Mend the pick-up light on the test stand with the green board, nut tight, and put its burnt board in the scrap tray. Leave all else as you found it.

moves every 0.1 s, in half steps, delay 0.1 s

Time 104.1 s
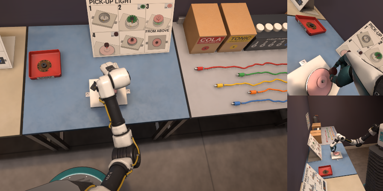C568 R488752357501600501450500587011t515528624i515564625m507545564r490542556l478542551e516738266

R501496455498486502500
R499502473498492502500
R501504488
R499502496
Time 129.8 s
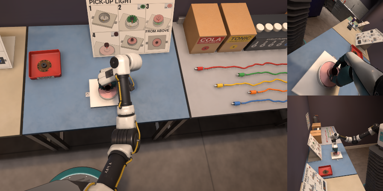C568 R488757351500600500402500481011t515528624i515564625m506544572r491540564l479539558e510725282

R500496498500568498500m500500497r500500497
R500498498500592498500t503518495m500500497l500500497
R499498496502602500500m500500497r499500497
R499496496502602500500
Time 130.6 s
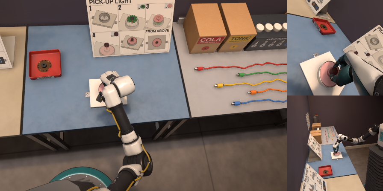C568 R488757351500600500458500591010t514530624i517565625m507544565r491541557l479540552e517742259

R498496498500602498500i501482494m500501498r499501499l500501499
R498496498498604498500
R498496498498606498500
R498496498498608498500t503517495r500502499l500501499
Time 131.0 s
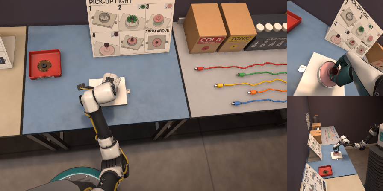C568 R488757351499600500523500597010t515529624i515565625m507545562r490541557l479541551e497748259

R499496496498612498500
R499496496498612498500
R496496497498608498500
R496496497499568496500
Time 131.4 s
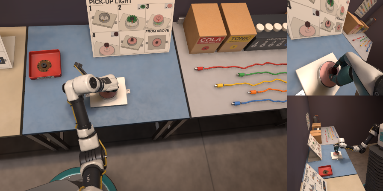C568 R488758351499600500587501549010t517529625i515564625m507545562r490543556l478542551e477745267

R499494496498524498500
R499494496500504500500
Rt500517494i503482494
Rt499514496i502485496
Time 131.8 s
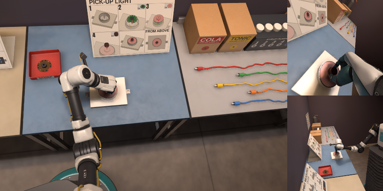C568 R488757351500600500598500520010t517529625i515564625m507545562r490543556l478542551e472740272

R498496498500498500500t500505499i501494499
R498496498500492500500t500499500i500501500
R498496498500474500500t500497500i500503500
R499498496500454500500t500495500i500504500
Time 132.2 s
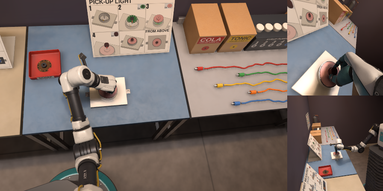C568 R488757351500600500596500529013t517527625i515567626m507545562r490543556l478542551e473741271

R499498496500428500500t499494500i500505500m500499505r500499502l500499501
R498498498500404500500t499497500i500503500m500498507r500498506l500498505
R500496498500392500500i500501500m500499509r500499505l500498504
R500496498502392500500r500499503l501499506
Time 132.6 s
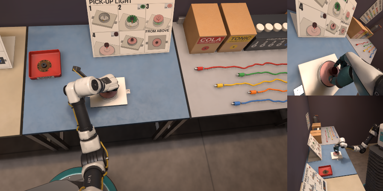C568 R488758351500600499566500575019t516523625i515571626m507543568r490541560l478540554e480747264

R498496498502394502500t499500500m500501504r500498504
R496496497500396502500l501500504
R496496497500398502500m499500502r500499503l500500502
R498496498500400502500
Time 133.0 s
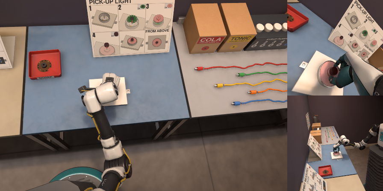C568 R488758351501600500492501600020t515523625i515571626m507544573r490539564l479539559e503747258

R498494498500402502500m500500501r500501501
R498496498500400502500r500501501
R500496500499400504500
R500496500499400504500
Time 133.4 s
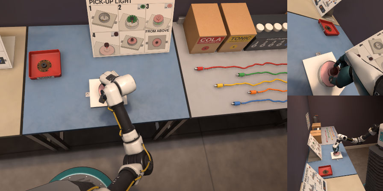C568 R488758351501600500420501560019t515523625i515571626m507543574r490540566l478539559e524734264

R500494500500400502500
R498496500500396502500
R498496500500402500500
R496494497500440500500
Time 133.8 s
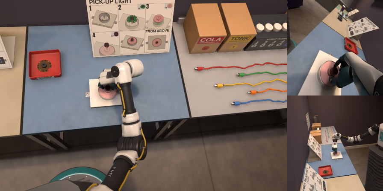C568 R488758351500600501400500498019t515523625i515571626m507543574r490540566l478539559e516729276

hold
R501496494498498500500
hold
R498496498
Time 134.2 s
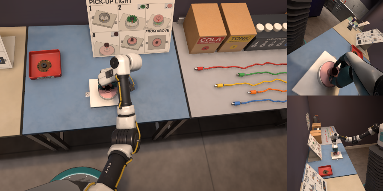C568 R488758351500600500402500481019t515523625i515571626m507543574r490540566l478539559e510725282

Rt500506500i500494500
hold
Rt500506500i500493500
Rt500501500i501493500
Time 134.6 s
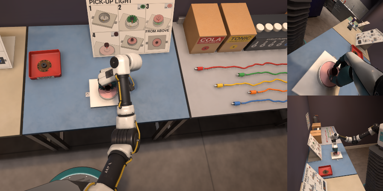C568 R488758351500600500402500481013t515527625i515566626m507543574r490540566l478539559e510725282

Rt500502499i500496499
Rt500509497i501491497m500500499r500500499l500500499
Rt501516496i502485495m500500497r500500497l501500497
Rt502519495i503483494
R500496498500506500500i503483494m500500497r500500497
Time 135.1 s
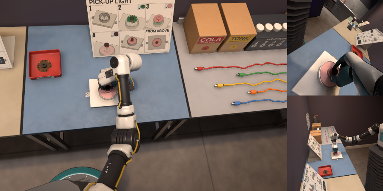C568 R488758351500600500402500481011t515528624i515564626m507544572r490540564l479539557e510725282

R498496498500526500500i503482494m500500497r500500497l501500498
R498494498500550498500m500500497l500500498
R501494496502578498500m500500497r500500497l500500498
R501496496502598500500m500500497r500500497l500500498
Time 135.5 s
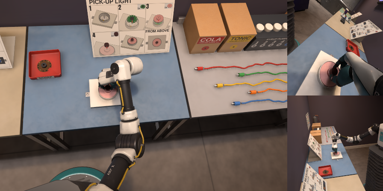C568 R488758351501600499400501508010t515528624i515564625m507544569r490540561l479539555e514728278

R501496496502602500500
R498496498500600500500m500500497r500501498l500501498
R498496498500600500500
R498496498502602500500
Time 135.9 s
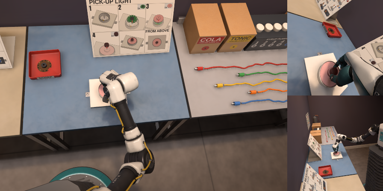C568 R488758351500600499433501574010t514529624i515565626m507544565r491540558l479540552e524735263

R498496498502602498500m500501498r499501499l500501499
R498496498500602498500
R498496498500602498500
R498496498498604498500r500501499l500501499
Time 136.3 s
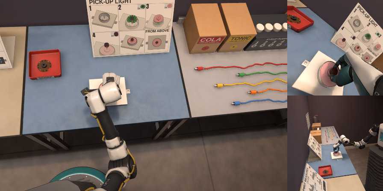C568 R488758351499600500502500600010t515529624i515564626m507545563r490541557l478541551e508746258

R498496498498608498500
R499496496498610498500
R499494496498612498500
R498494498498612498500
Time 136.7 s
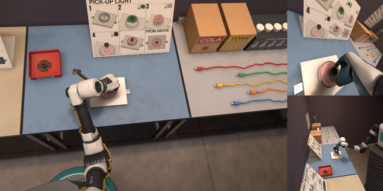C568 R488758351499600501580501560011t515529624i515564626m507545563r490542556l478542551e479746265

R496494497498594498500
R497494495498550498500
hold
R499494496500502500500
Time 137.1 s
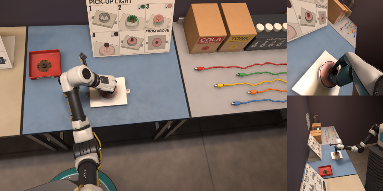C568 R488758351500600500598500521010t515529624i515564626m507545563r490542556l478542551e472740272

hold
hold
R498494498500496500500t501510497i502489497
R498496498500490500500t500502500i500498500
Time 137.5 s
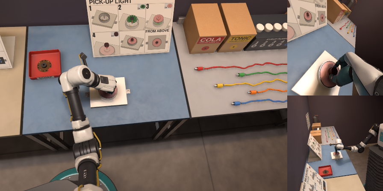C568 R488758351500600500598500520011t515529624i515564626m507545563r490542556l478542551e472740272

R496496497500472500500t500498500i500502500
R498496498500452500500t500496500i500504500
R498496498500424500500t499494499i500505499m500500502r500499502l500499501
R498498498500402500500t499495500i500504499m500499506r500497503
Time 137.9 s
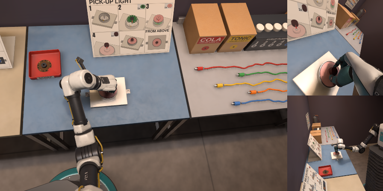C568 R488758351500600500584500554017t515525624i515569626m507545563r490542556l478542551e477745267

R501498496500392500500t500498500i500502500r500499506l501498505
R500496498500392500500m499500506r500499504l501499503
R498496498502394502500t500501500m499500506r500500503l501499506
R496496497502398502500m500500502r500500502l500499504
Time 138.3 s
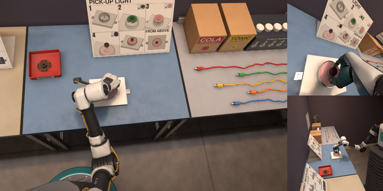C568 R488758351501600500520500598020t515523624i515571626m506544571r490540562l479540555e498748259

R496496497500398502500m500500502r500500502l500499504
R496496497500400502500m500500502r500500502
R498496498500400502500m500500502r500500502
R500496498500400502500r500500502
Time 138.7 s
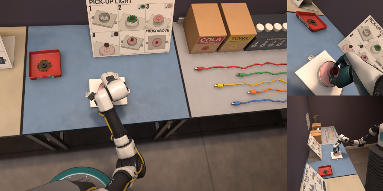C568 R488758351501600500455501589019t515523624i515571626m506544573r490540564l478539559e516742259

R500496498500400502500
R498496500500402502500
R498494500498398502500
R498494500498394502500
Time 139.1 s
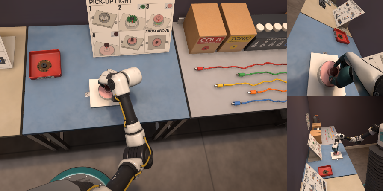C568 R488758351501600500403501525019t515523624i515571626m506544574r490540566l478539559e519731272

R498494498500404502500
R496494497500444502500
hold
R501496494
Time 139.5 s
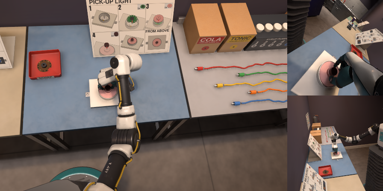C568 R488758352500600500402500480019t515523624i515571626m506544574r490540566l478539559e510726282

hold
Rt500505500i500494500
hold
Rt500505500i500494500
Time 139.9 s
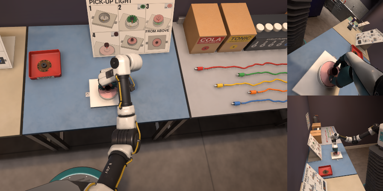C568 R488758351500600500402500481015t515525624i515568626m506544574r490540566l478539559e510726282

Rt500504500i500493500
Rt500506499i500492498
Rt501517495i502483494m500500497r500501498l501501498
Rt503527490i505474489r500500497
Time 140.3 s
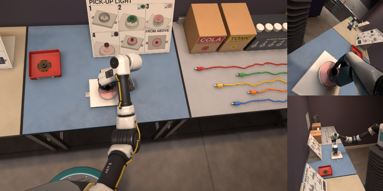C568 R488758351500600500402500481011t515528625i515564626m506544573r490540565l479539559e510726282

Rt503528489i505473488m500500497r500500497l501500497
R498496498500504500500t503528489i504471488m500500497r500500497l500500498
R499496496500518498500m500500497r500500497l500500498
R499494496500540498500t506528489i503472488m500500497r500500497l500500498
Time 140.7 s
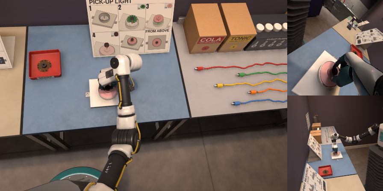C568 R488758351500600500401500484010t514529624i515563625m506544569r490540562l479540556e510726282

R500496498500568500500m500500497r500500497l500501498
R500496498500590500500
R501496496500600500500m500500497r500501498l500501498
R499496496502600500500
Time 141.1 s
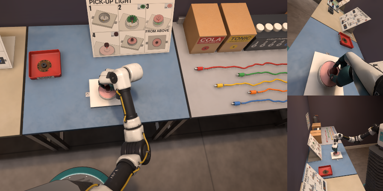C568 R488758351501600499407501537009t515530624i516564626m507544566r490540559l479541554e520731272

R499496496502600500500
R499496496502602500500t505527490m500501498r499501498l500501498
R498496498500602498500
R499494496500588498500
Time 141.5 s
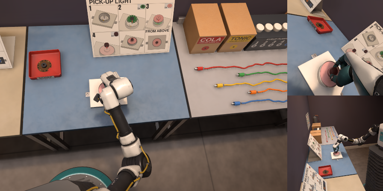C568 R488758351500600500466500594010t515530624i516564626m507545563r490542556l478542551e517742259

R499494496500552498500r500502499
hold
hold
R501494496500520498500
